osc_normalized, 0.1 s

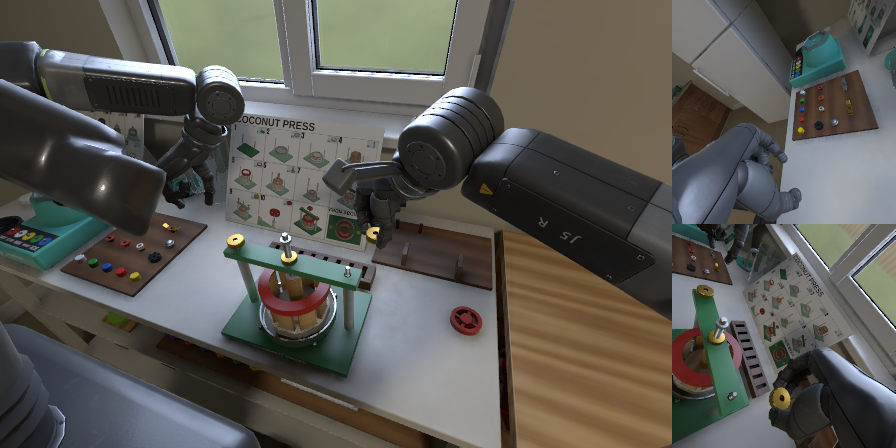R 466 -144 972, 1 0 -100, 77 64 1, 22, tips 15 27 124, 25 63 125, 6 64 125, -10 42 56, -22 42 51. L 470 221 953, 0 0 -100, 48 -88 0, 23, tips 15 -21 124, 15 -73 126, 7 -44 74, -10 -40 66, -22 -39 59. Base. Camera 112 -221 1288, 71 29 -64, 35 -94 -4

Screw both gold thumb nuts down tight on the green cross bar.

[-0.066, 0.048, 0.038, -0.004, -0.001, 0.108, 0.85, 0.000, 0.000, 0.000, 0.000, 0.000, 0.000, 0.000, 0.000, 0.000, 0.000, 0.000, 0.000, 0.000, 0.000, 0.000, 0.000, 0.000, 0.000, 0.000, 0.000, 0.000, 0.52, 0.000, 0.000, 0.000, 0.000, 0.000, 0.000, 0.000, 0.000, 0.000, 0.000, 0.000, 0.000, 0.000, 0.000, 0.000, 0.000, 0.000, 0.000]
